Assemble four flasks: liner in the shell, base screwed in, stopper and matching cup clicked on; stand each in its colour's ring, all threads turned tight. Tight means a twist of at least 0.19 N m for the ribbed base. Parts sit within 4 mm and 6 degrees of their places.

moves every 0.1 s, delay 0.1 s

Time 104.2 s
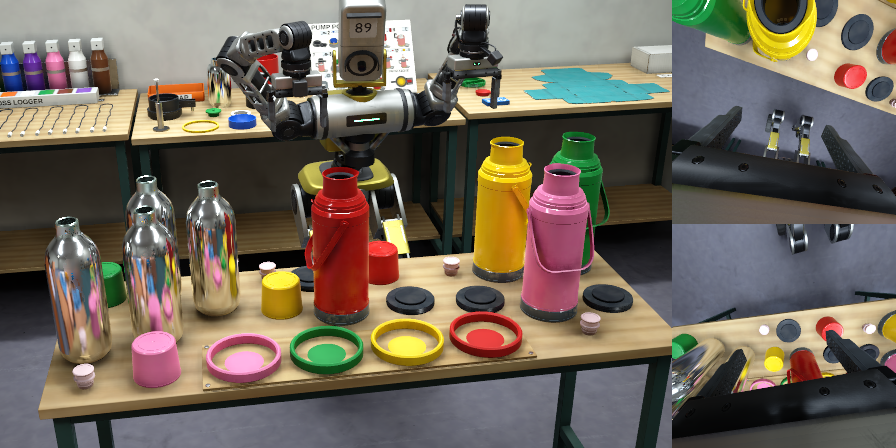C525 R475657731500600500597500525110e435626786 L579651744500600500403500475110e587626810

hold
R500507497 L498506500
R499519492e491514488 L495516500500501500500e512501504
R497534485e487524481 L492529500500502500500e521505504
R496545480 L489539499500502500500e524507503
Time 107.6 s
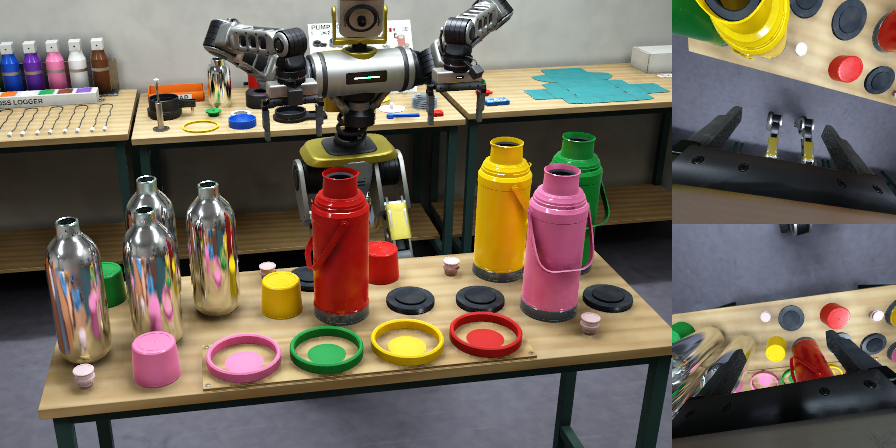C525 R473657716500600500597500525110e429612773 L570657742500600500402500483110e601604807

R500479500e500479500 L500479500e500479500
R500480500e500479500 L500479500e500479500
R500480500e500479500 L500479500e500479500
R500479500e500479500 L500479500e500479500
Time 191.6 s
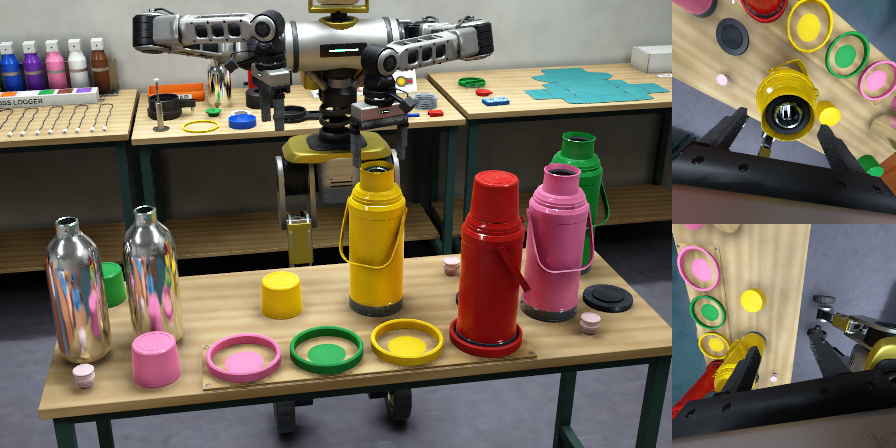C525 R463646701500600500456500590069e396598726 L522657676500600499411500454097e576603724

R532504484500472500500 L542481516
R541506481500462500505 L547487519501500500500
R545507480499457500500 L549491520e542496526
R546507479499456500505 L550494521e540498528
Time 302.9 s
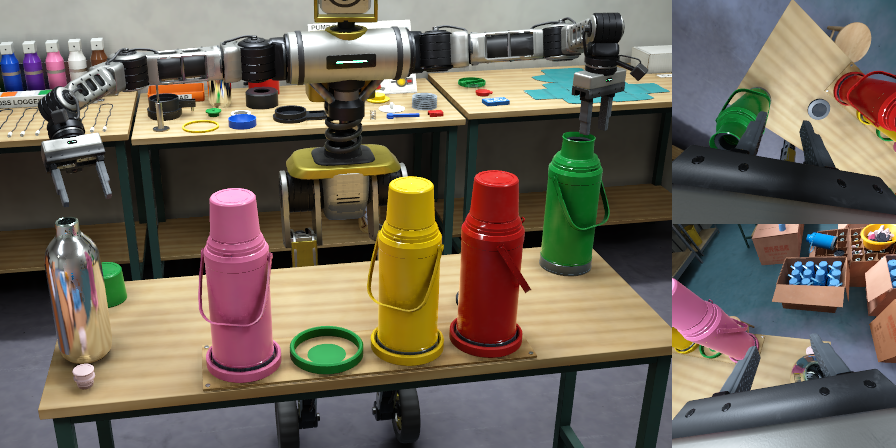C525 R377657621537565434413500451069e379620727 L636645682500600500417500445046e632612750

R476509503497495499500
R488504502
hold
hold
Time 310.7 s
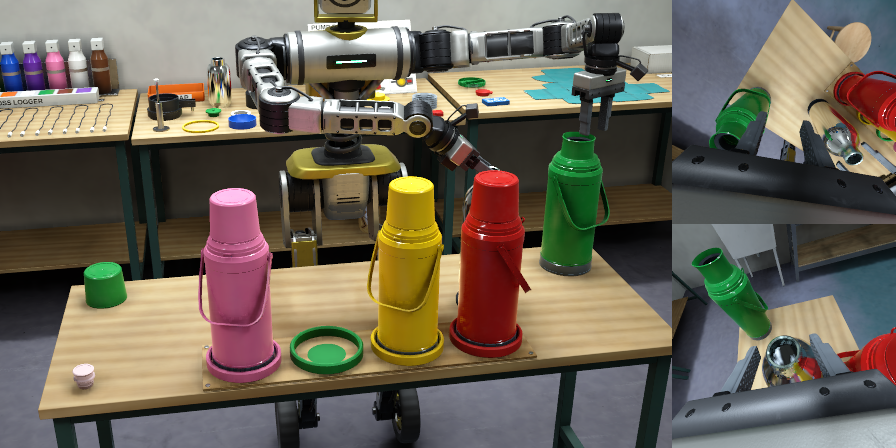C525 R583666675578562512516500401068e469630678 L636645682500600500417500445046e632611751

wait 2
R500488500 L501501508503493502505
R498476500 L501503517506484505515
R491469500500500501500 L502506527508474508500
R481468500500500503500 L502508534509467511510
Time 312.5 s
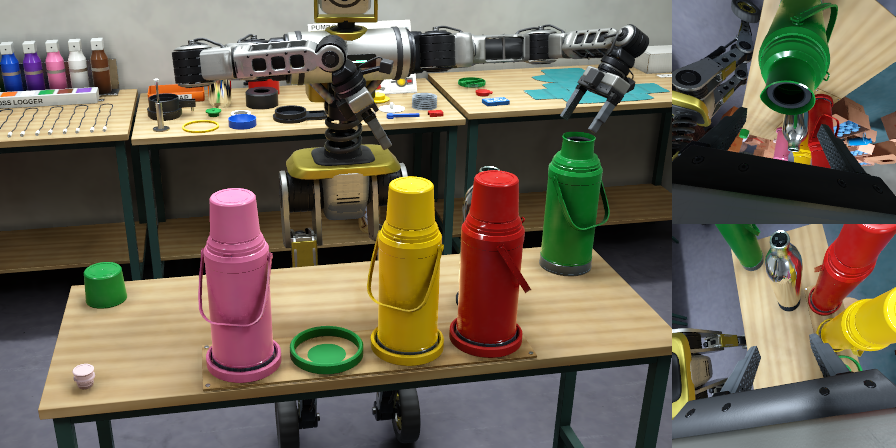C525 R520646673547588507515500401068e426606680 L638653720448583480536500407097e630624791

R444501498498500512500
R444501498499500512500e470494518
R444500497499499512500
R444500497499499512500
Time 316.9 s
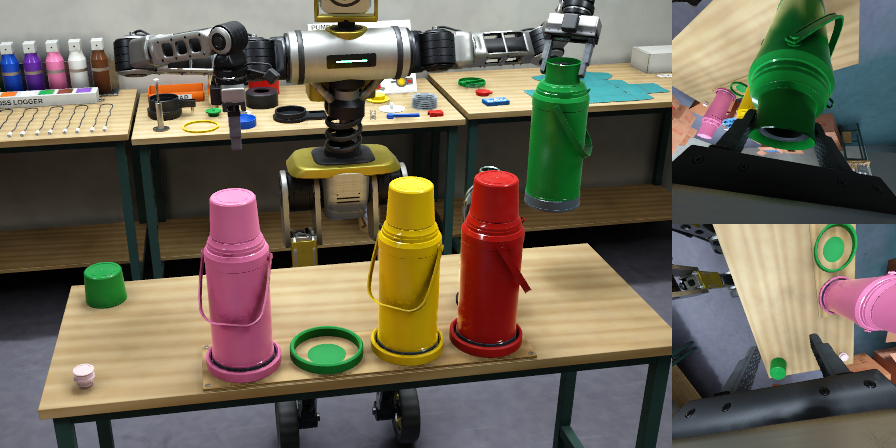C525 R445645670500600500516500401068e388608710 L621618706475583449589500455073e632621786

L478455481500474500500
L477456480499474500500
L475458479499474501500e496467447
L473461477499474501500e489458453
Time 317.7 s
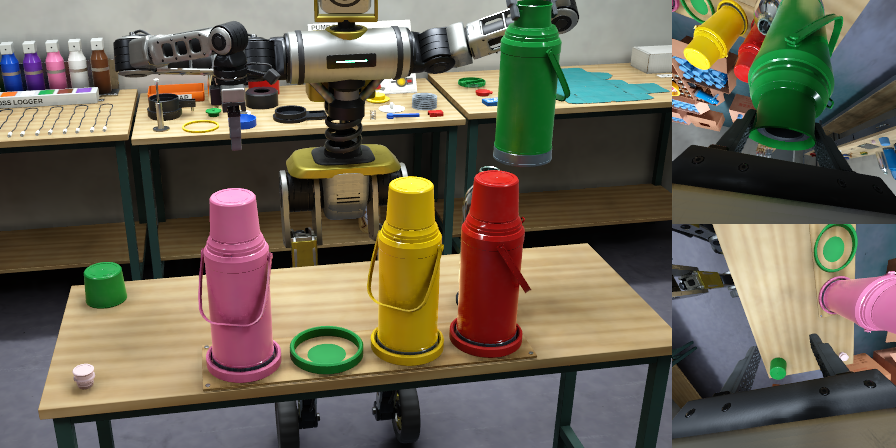C525 R445645670500600500516500401068e388608710 L599584687517583446595500530073e627591749

L463500471499480499500e467460481
L470504477500485500500e472469487
L479504484500491500500e479479493
L490503492e490490497
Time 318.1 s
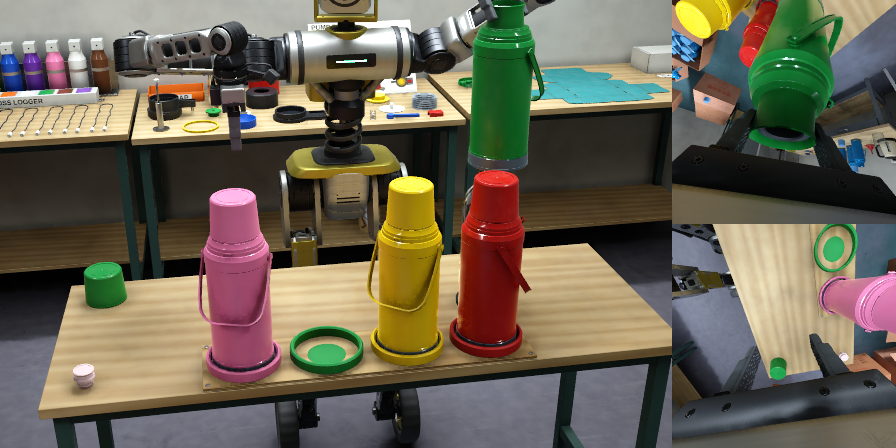C525 R445645670500600500516500401068e388608710 L584583675533582453582500557073e614574741

L498500498500499500500
hold
hold
L498506500e501499504
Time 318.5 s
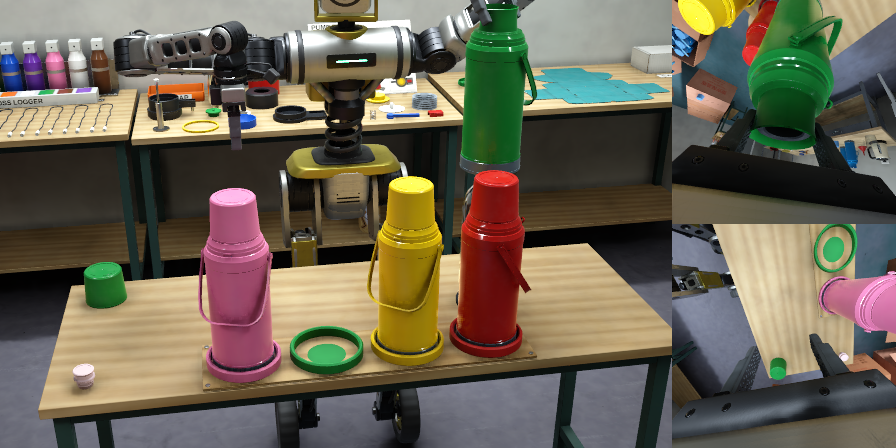C525 R445645670500600500516500401068e388608710 L581584673534582454580500560072e611572740

L498515500e502499507
L499527501e507505506
L500538501e511512502
L500548500e513517499
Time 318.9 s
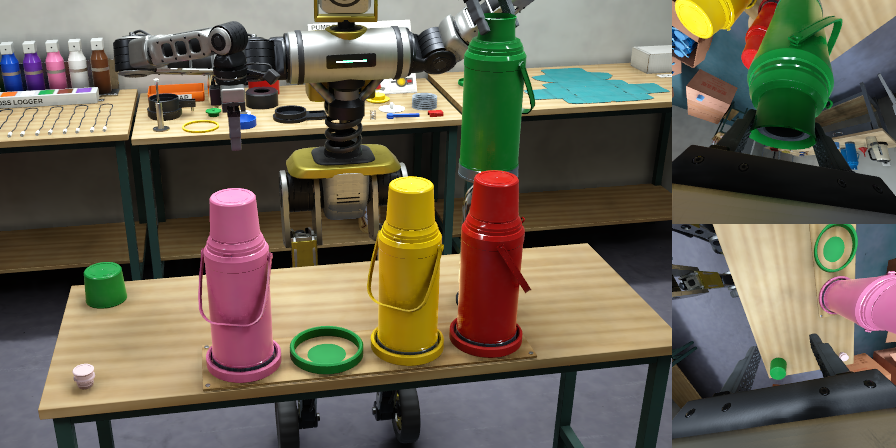C525 R445645670500600500516500401068e388608710 L581591673534582454580500560072e613572742

L500553500e513518497
L500555500e511518496
L499555500501500500500e510518495
L500555501e509519494
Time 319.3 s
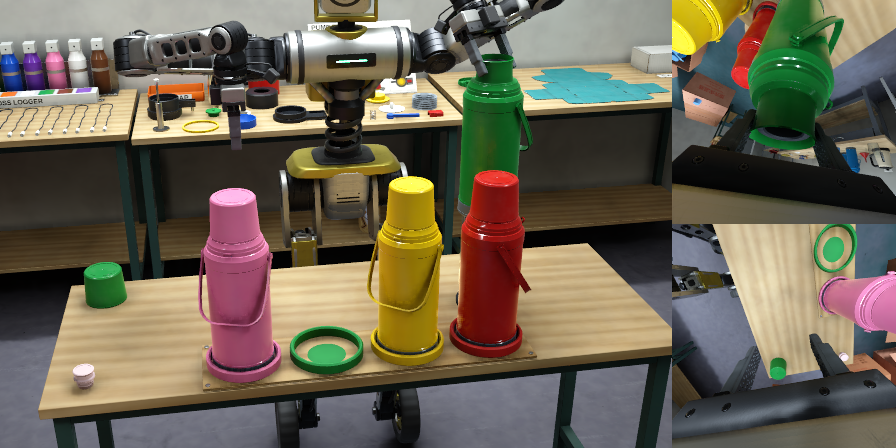C525 R445645670500600500516500401068e388608710 L581613673535582454580500560072e618580741

L500554501
L500554500
L499554500
L499552500
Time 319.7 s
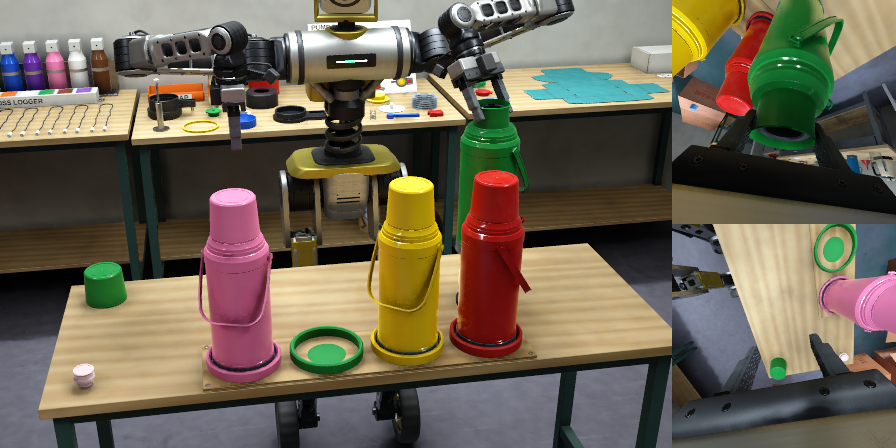C525 R445645670500600500516500401068e388608710 L581637673535582454580500560072e622588738

L500549501
L500541501
L500533501500499500500
L500523500500496500500
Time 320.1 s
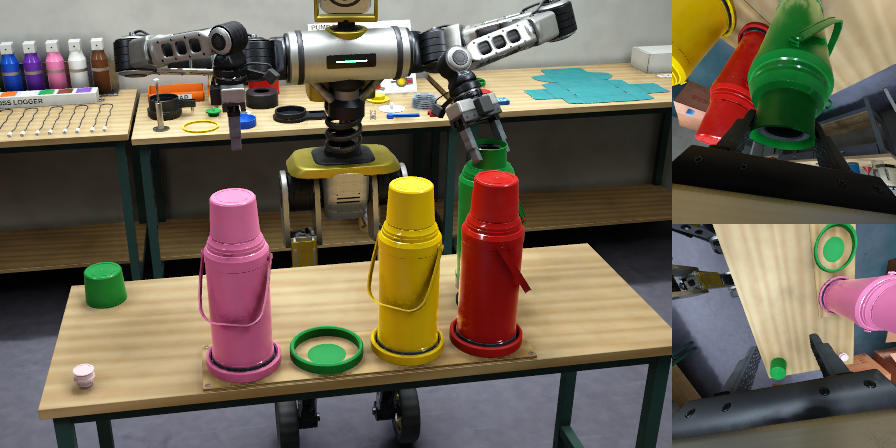C525 R445645670500600500516500401068e388608710 L581658673535582455580499560072e623597733

L501514501500491500500
L501508502500483500500e488497482
L501508504501477501500e484497478
L501511503501474502500e484500478
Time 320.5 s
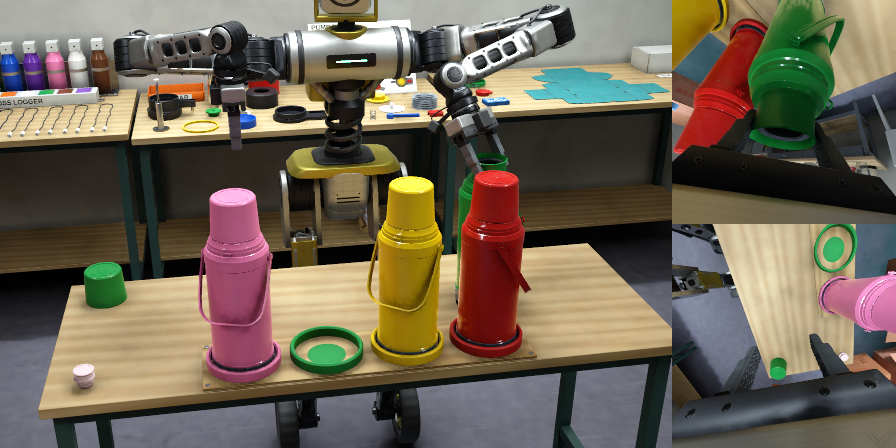C525 R445645671500600500516500401068e388608710 L582664673542581459571499570072e620598727

L503513503501475501500
L504513503501480501500
L501504502500486500500
L500504502500493501500
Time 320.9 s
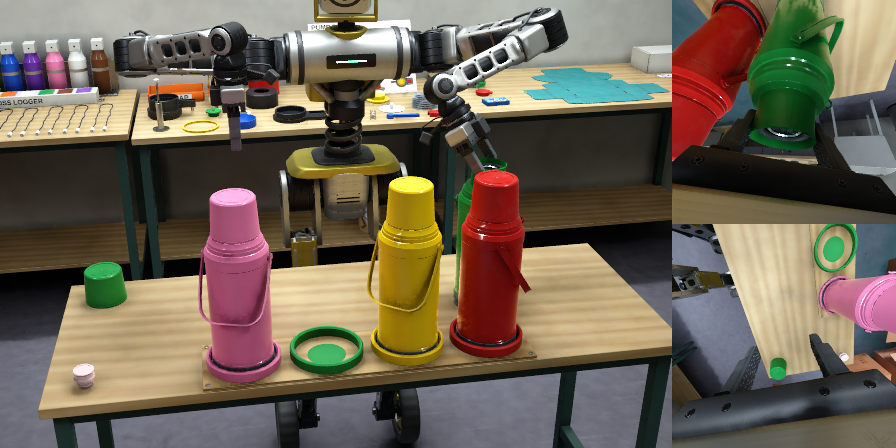C525 R445645670500600500516500401068e388608710 L582667674552582476543499590072e614598719

hold
hold
hold
L500500500500500500500
hold
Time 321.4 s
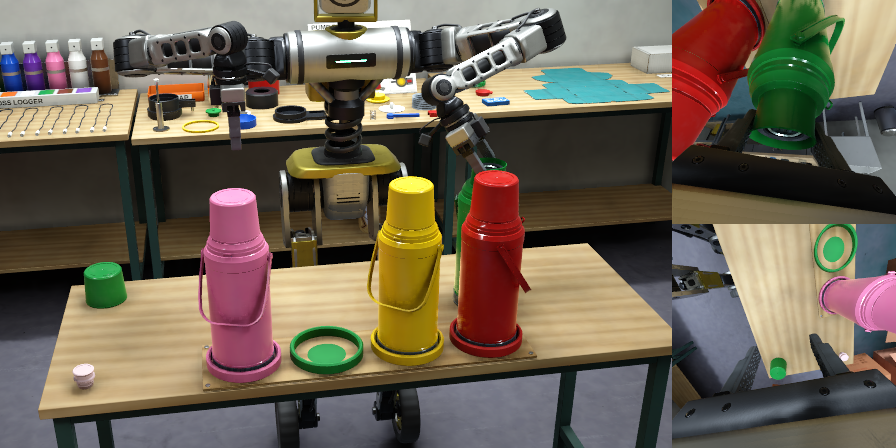C525 R445645671500600500516500401068e388608710 L582667675554581478538499593072e613599718

hold
hold
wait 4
L500500500500500500525
hold
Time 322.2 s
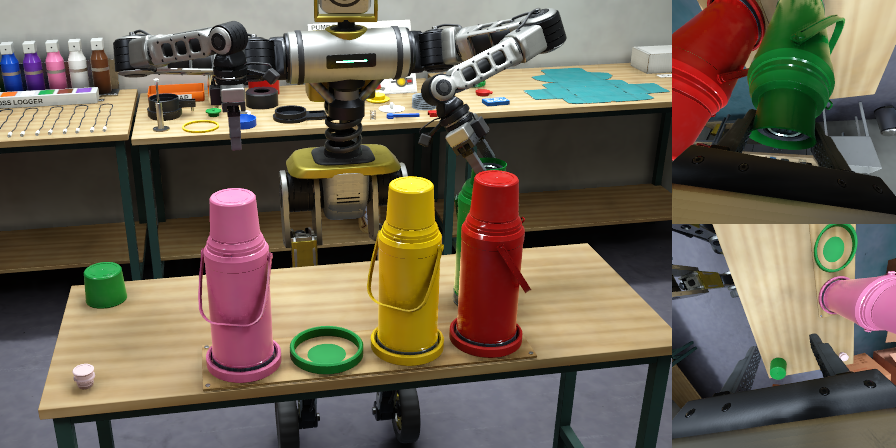C525 R445645670500600500516500401068e388608710 L582667675554581478538499593072e613599718

hold
hold
L500500500501497502500
L499501501502488508500
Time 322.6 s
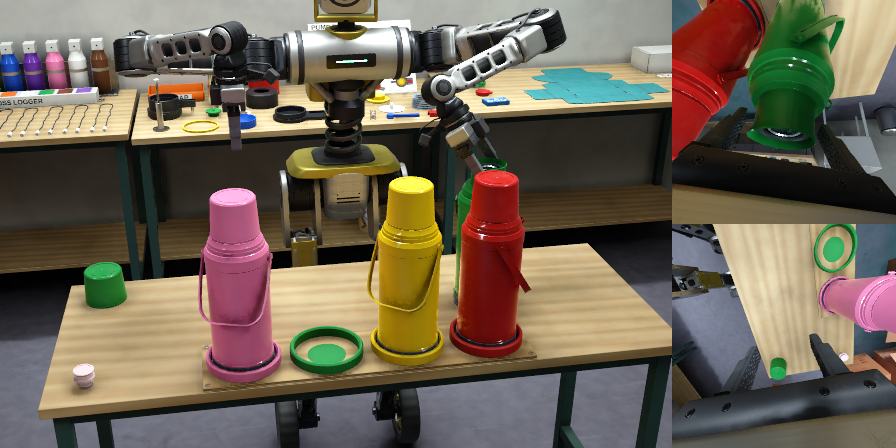C525 R445645670500600500516500401068e388608710 L582667675554582479538499593097e613599718

L499502502503479514500
L498503502502470520500
L497503502501465523500
L496502501498463525500
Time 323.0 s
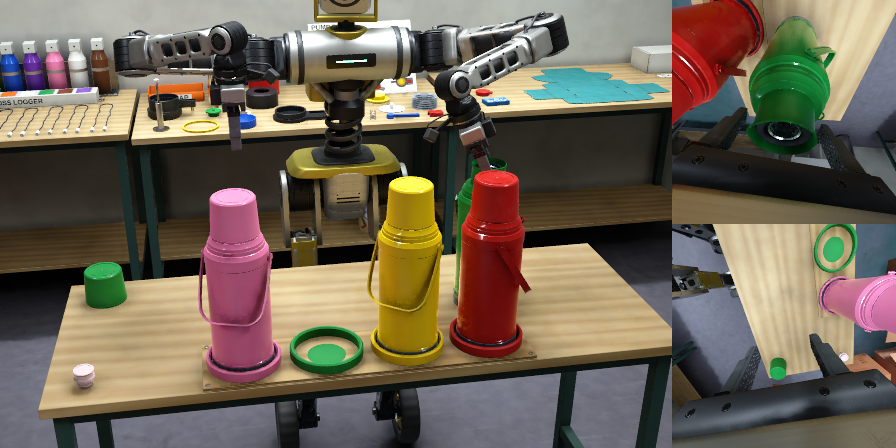C525 R445645670500600500516500401068e388608710 L581668675537593498503501600097e616601720

L496501501496464524500
L497500500494468520500e517508523
L498501499493475515460
L499500500496486509460
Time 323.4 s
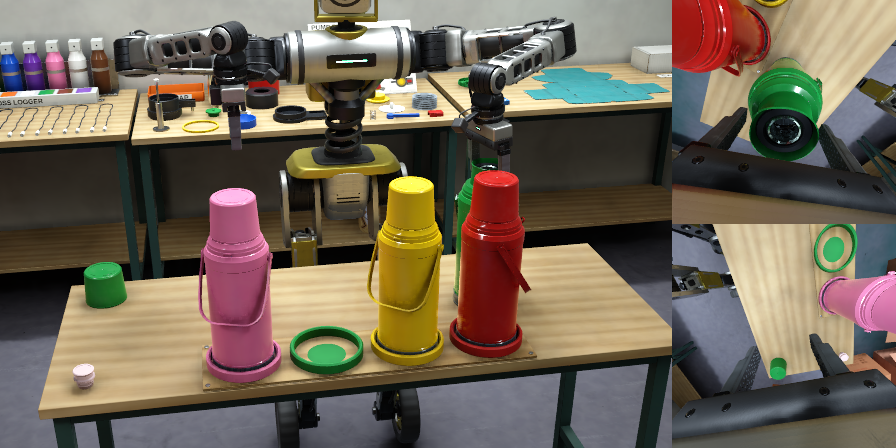C525 R445645670500600500516500401068e388608710 L580668675505600502454501589097e623606728

L499500500499496503460
hold
hold
hold
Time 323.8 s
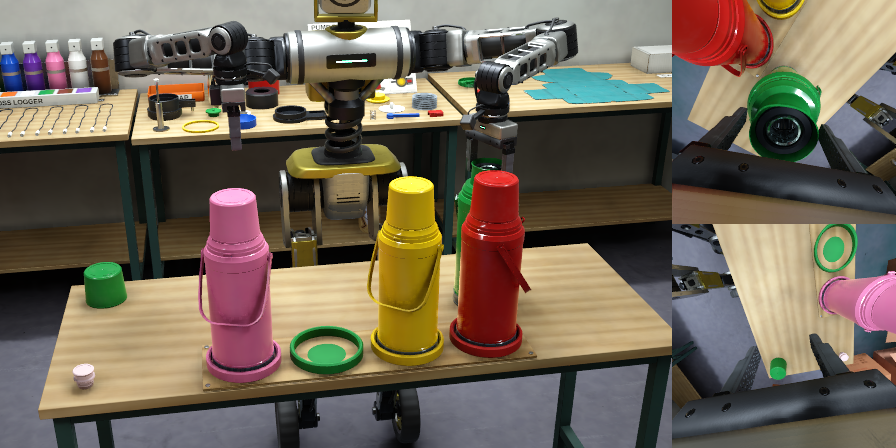C525 R445645670500600500516500401068e388608710 L580668675500600500448500585097e625607731

L501500500500500500460
L501500500500500500490
L500500500500500500490
L500500500500500500490
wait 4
L500501500500505500500
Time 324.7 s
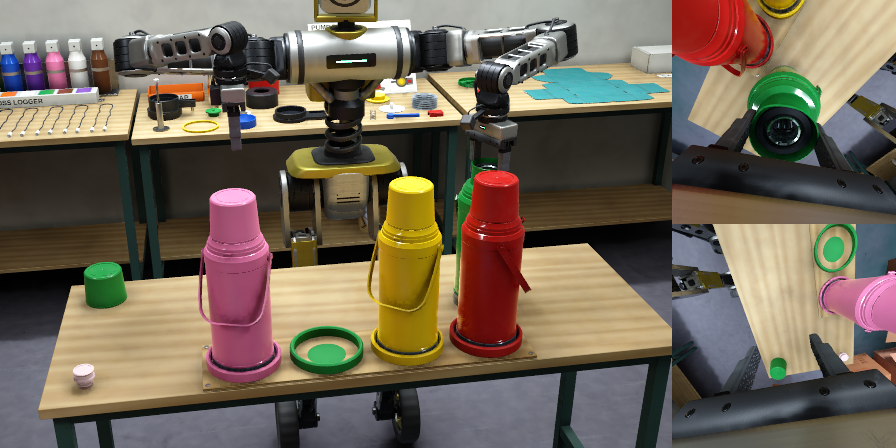C525 R445645670500600500516500401068e388608710 L580668675500600500448500585074e625607731

L500503500500522500500
L500506500500539500500
L501507500500547500500
L501507500500549500500
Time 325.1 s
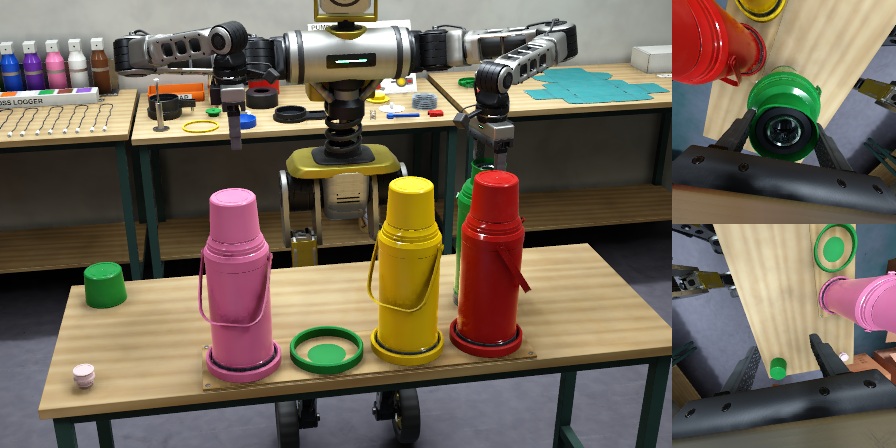C525 R445645670500600500516500401068e388608710 L580668675500600500475500597074e625608731

L501507500500549500500
L501506500500548500500
L501506500500548500500
L501506500500548500500
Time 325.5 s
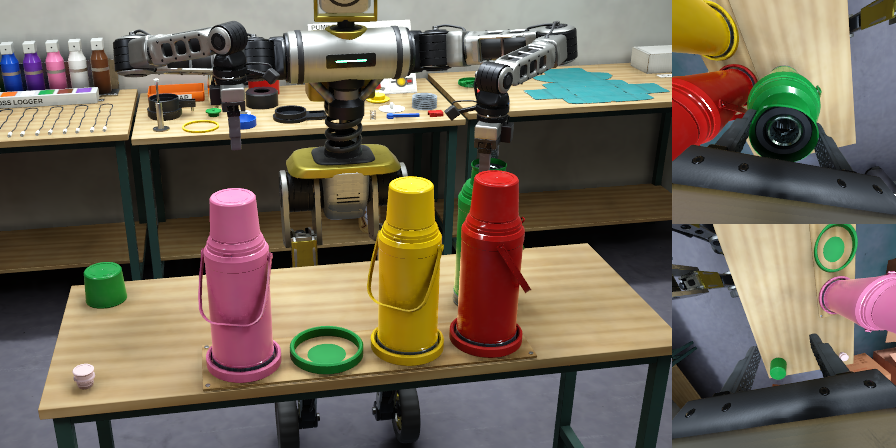C525 R445645671500600500516500401068e388608710 L580668676500600500544500590074e625609731

L501506500500549500500
L500506499500549500500
L500506499500549500500
L500506499499549500500
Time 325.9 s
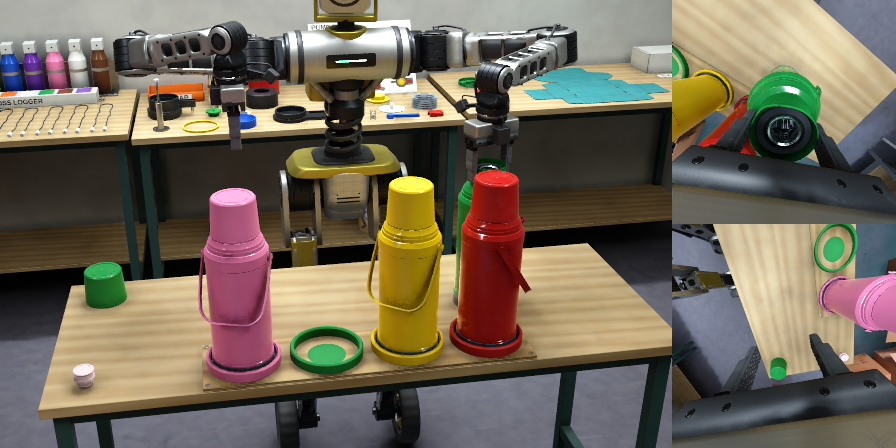C525 R445645671500600500516500401068e388608710 L580668676500600500592500539074e625611731

L500506500499549500500
L500506500500549500500
L500506500500549500500
L500506500500549500500
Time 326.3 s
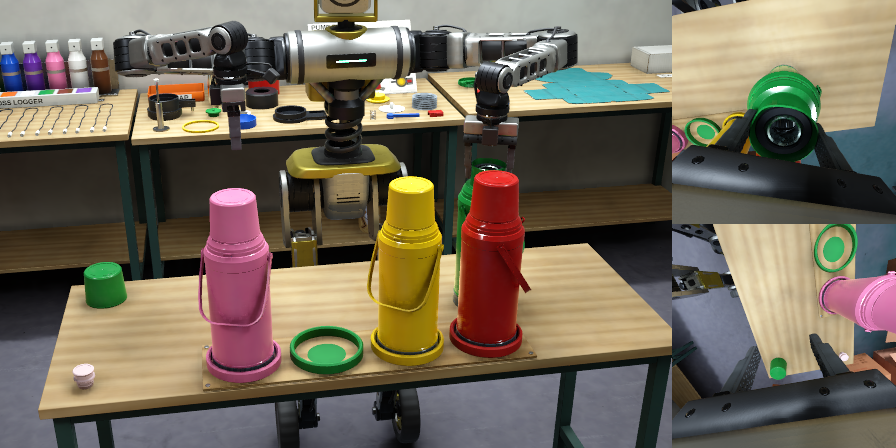C525 R445645671500600500516500401068e388608710 L580669676500600499595500469074e626612731

L500506500500550500500
L500506500500550499500
L499506500500549499500
L499506500500548499500
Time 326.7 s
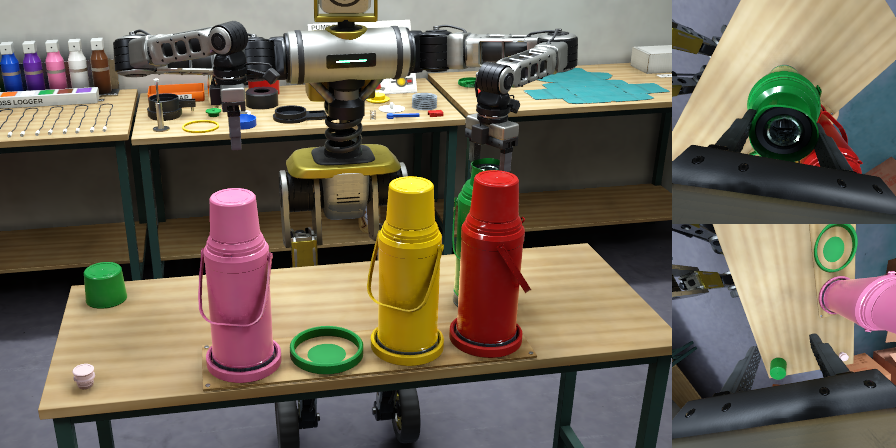C525 R445645670500600500516500401068e388608710 L580669676500600500551500414074e626613731

L500506500500547500500
L500506500500548500500
L500506500500549500500
L499506500500549500500
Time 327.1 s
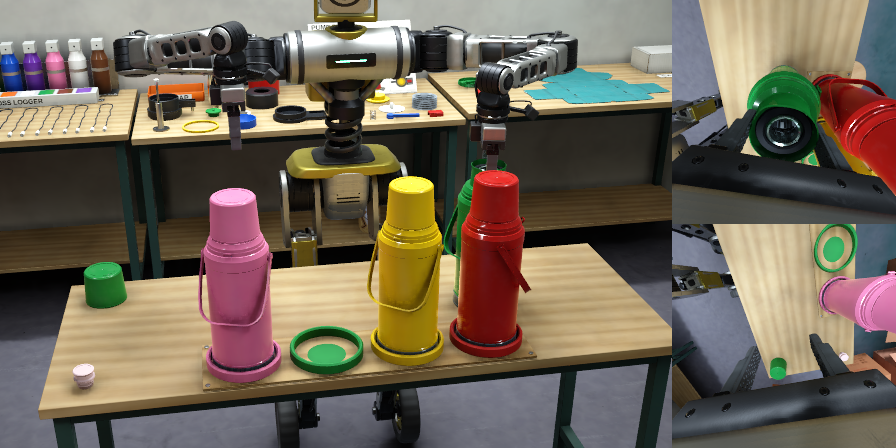C525 R445645670500600500516500401068e388608710 L580669675500600500484500401074e626615731

L499506501500549500500
L499506501500550500500
L499507501500550500500
L500507501500549500500
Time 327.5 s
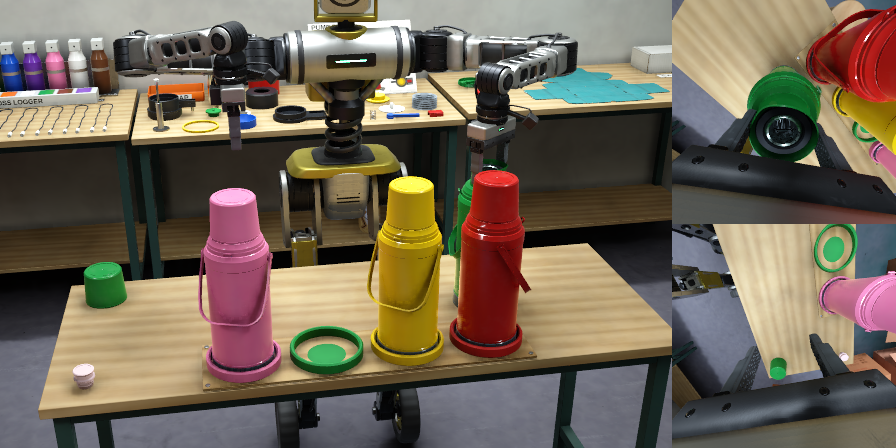C525 R445645670500600500516500401068e388608710 L580669675500600500423500437074e626616731

L500506501500549500500
L500506501500549500500
L500506501500549500500
L500506502501549500500
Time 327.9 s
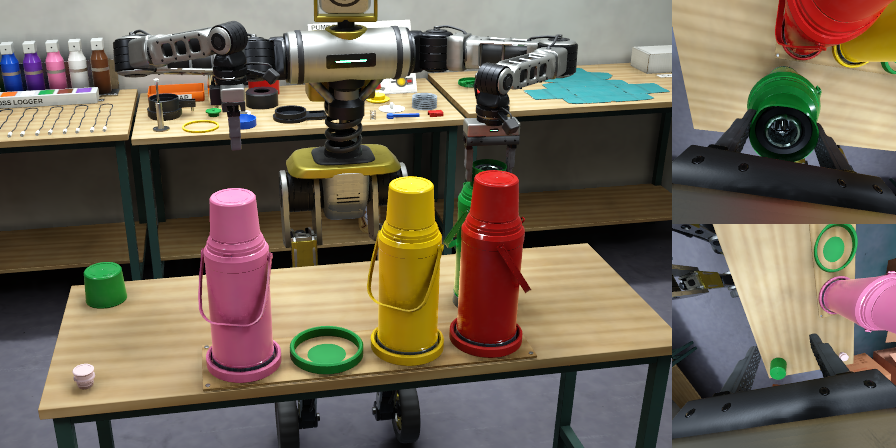C525 R445645670500600500516500401068e388608710 L580669675500600499400500503074e626617731

L500506502501536500500
hold
L501506500501504500500
hold
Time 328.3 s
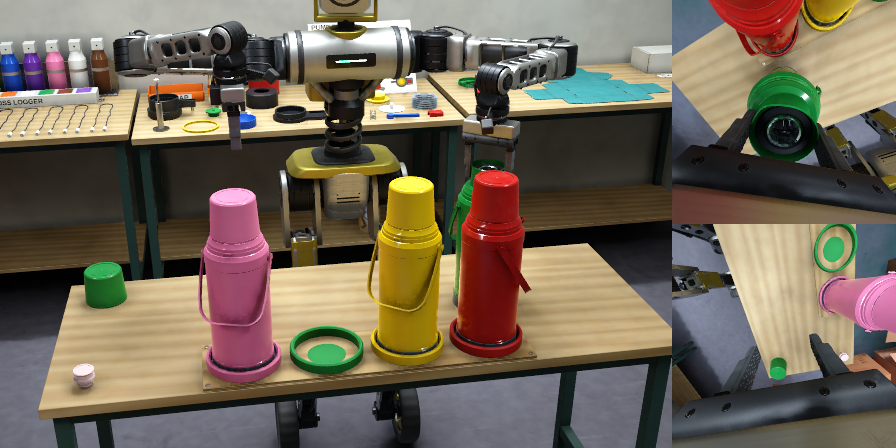C525 R445645670500600500516500401068e388608710 L580669675500600499413500549074e626617731

hold
L497494501500498500500
L491481501500494500500
L478471500500483500500
